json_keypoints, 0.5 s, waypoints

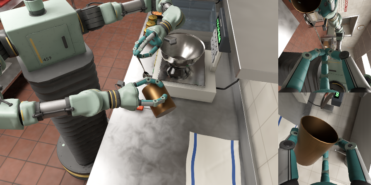R 558 231 389, 25 95 -18, 32 10 94, 73, tips 0 -81 147, 21 16 148, -21 15 148. L 364 267 421, 22 -94 -26, 42 -15 90, 0, tips 0 9 146, 4 -4 145, -6 -3 146. Camera 896 -75 912, -55 36 -76, 55 84 0
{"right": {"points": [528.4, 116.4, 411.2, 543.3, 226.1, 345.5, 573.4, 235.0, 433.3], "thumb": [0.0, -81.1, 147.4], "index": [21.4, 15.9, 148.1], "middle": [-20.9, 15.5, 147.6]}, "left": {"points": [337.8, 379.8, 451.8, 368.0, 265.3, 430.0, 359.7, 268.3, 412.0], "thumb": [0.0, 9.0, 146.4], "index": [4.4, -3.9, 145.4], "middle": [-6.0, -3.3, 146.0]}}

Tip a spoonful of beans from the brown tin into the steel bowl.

{"right": {"points": [525.1, 116.7, 412.6, 545.7, 226.2, 353.2, 570.3, 233.7, 427.2], "thumb": [0.0, -65.1, 152.1], "index": [16.3, 4.0, 144.2], "middle": [-16.4, 4.1, 144.4]}, "left": {"points": [382.2, 375.1, 434.2, 412.0, 258.2, 420.2, 396.1, 263.7, 388.0], "thumb": [0.0, -10.2, 134.9], "index": [-17.5, 9.5, 128.4], "middle": [15.9, 9.9, 128.4]}}
